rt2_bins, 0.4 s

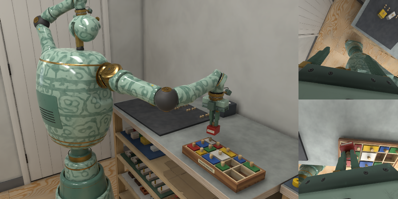R 320 -626 143, 0 -1 -100, -3 -100 1, 14. L 287 239 485, 10 0 -100, 0 -100 0, 110. Base. Camera -751 -1124 680, 72 60 -34, 64 -77 -1

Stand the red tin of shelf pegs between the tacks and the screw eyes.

0 74 56 128 128 130 90 255 128 128 128 128 128 128 0 128 128 128
